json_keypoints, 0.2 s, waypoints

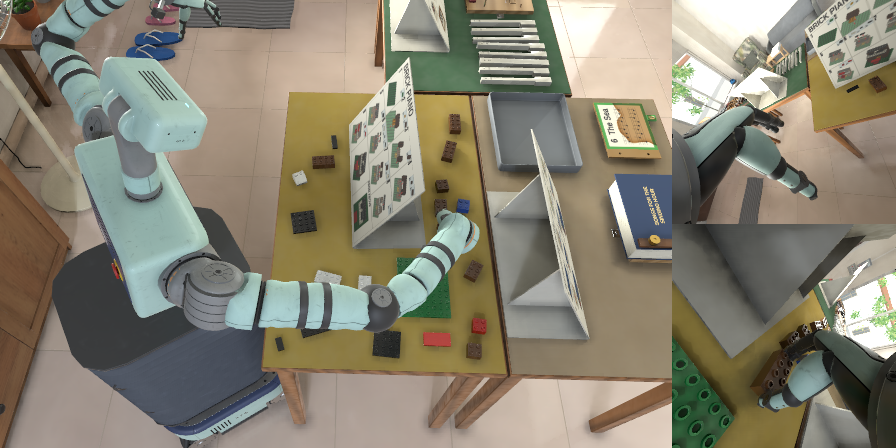R 677 -231 811, 19 -9 -98, 41 91 0, 61, tips 13 4 105, 17 78 107, 3 76 105. L 350 438 1122, 0 0 -100, -100 0 0, 81, tips 13 10 103, 18 -89 104, 3 -90 105. Base. Camera 78 -683 2014, 26 44 -86, 86 -51 0
{"right": {"points": [654.1, -220.9, 928.8, 660.2, -268.0, 811.4, 693.4, -194.3, 811.4], "thumb": [12.7, 3.9, 104.5], "index": [17.1, 78.4, 107.2], "middle": [3.5, 76.1, 105.3]}, "left": {"points": [350.1, 438.0, 1241.8, 300.2, 438.0, 1121.6, 400.8, 437.8, 1121.9], "thumb": [12.7, 10.3, 103.3], "index": [17.8, -89.0, 104.3], "middle": [3.4, -89.5, 105.3]}, "base": [0.0, 0.0, 0.000]}

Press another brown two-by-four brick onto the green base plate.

{"right": {"points": [648.2, -262.8, 954.4, 644.8, -304.4, 837.2, 688.5, -255.0, 836.9], "thumb": [13.5, 13.7, 104.4], "index": [17.2, 77.2, 106.8], "middle": [3.5, 72.6, 105.1]}, "left": {"points": [350.9, 438.2, 1241.5, 300.5, 438.2, 1121.6, 401.1, 438.1, 1121.5]}, "base": [-0.1, 0.0, 0.000]}
